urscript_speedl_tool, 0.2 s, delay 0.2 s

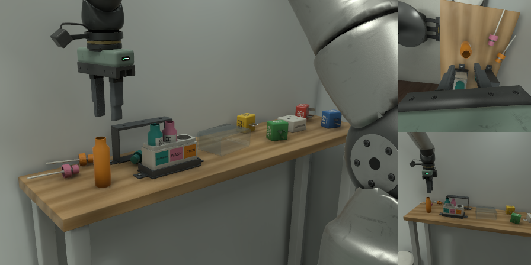R -174 193 804, 0 100 0, -78 0 62, 39. Camera 343, 0 28 96, 100 -1 0

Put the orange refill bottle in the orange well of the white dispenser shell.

speedl(in_tool([0.008, 0.003, 0.019, 0.00, 0.00, 0.00]), a=5)
rq_move(165)
